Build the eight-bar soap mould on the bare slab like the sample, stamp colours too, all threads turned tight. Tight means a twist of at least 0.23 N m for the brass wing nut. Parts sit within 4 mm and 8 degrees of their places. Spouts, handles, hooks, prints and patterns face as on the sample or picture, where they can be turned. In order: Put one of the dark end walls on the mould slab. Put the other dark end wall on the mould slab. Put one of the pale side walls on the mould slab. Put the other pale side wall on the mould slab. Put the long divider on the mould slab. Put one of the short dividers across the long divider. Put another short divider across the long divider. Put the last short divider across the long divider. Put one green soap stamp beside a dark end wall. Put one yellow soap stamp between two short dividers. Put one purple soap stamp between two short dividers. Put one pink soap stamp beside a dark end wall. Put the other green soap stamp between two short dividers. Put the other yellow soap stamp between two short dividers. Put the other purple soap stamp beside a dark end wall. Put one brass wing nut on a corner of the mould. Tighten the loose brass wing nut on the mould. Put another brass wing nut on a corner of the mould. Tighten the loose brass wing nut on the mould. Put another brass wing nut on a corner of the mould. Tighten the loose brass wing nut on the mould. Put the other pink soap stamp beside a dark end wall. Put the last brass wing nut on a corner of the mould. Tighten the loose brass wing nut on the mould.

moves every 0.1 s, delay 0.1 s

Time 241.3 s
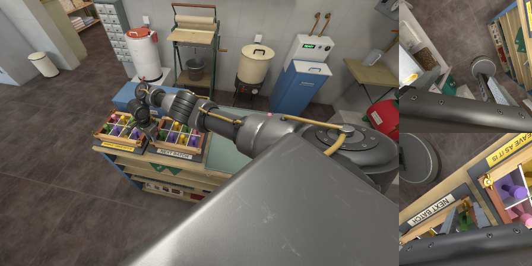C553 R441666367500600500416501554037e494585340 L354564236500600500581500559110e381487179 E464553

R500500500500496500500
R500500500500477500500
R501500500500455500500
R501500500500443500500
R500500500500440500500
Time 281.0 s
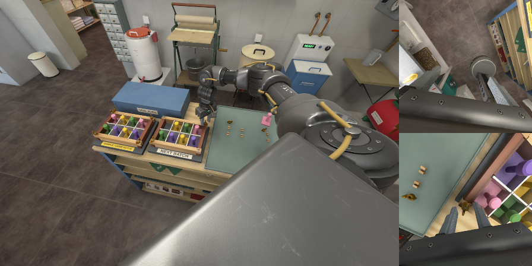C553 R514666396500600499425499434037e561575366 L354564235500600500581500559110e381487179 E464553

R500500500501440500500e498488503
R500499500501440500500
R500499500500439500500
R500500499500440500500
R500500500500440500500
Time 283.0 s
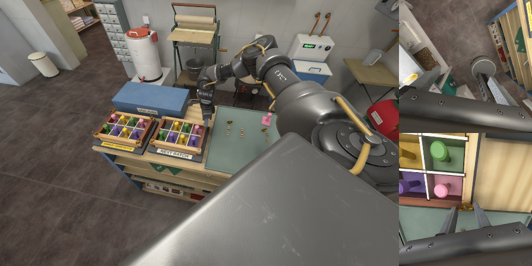C553 R514666396500600500470500595037e554558369 L354564235500600500581500559110e381487179 E464553

R500500500500440500500
R500500500500440500500
R500500500500453500500
R500500500500475500500
R500500500500492500500
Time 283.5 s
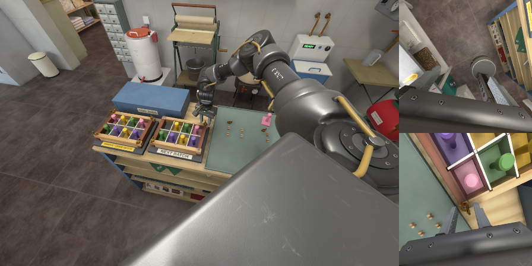C553 R514667396500600500410500543037e552555369 L354565235500600500581500559110e381487179 E464553

hold
hold
R500499500500501500463
hold
R500500500500500500500
hold
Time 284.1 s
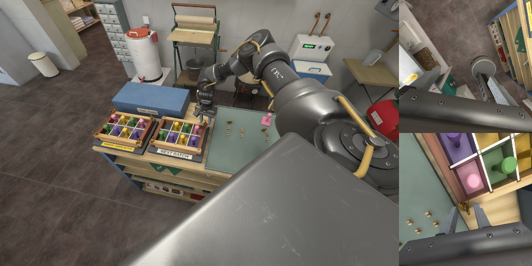C553 R514667396500600500409500541023e551555369 L354565235500600500581500559110e381487179 E464553

hold
R500500500
R500500500500504500500
R500500500500521500500
R500500500500541500500
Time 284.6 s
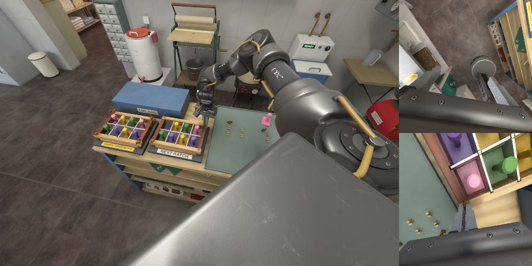C553 R514667396500600500409500542004e551555369 L354565235500600500581500559110e381487179 E464553

R500500500500552500500
R500500500500554501500
R500500500500554501500
R500500500500555500500
R500500500500555500500
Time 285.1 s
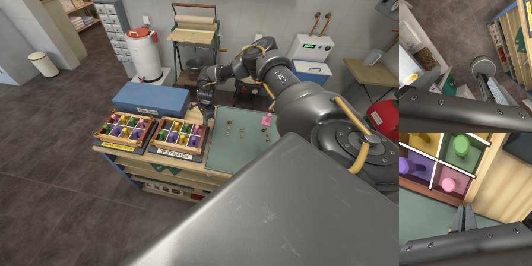C553 R514667396500600500480500598004e556561369 L354565235500600500581500559110e381487179 E464553

R500500500500555501500
R500500500500555501500
R500500499500555501500
R500500499500556500500
R500500499500555500500
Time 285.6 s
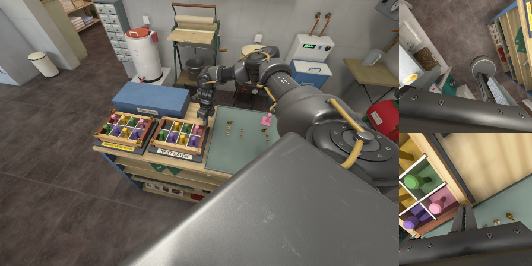C553 R514667396500600500569500573004e559567368 L354565235500600500581500559110e381487179 E464553

R500500499500555501500
R500500499500555501500e504507499
R500500499500556500500
R500500499499555500500
R500500499499555500500
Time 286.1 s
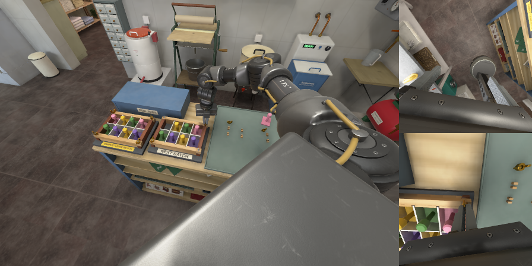C553 R514666396500600500600500495004e560570367 L354564235500600500581500559110e381487179 E464553

R500500499499552501500
R499500499499535500500
R499500499500515500500
R499500499500505500500
hold
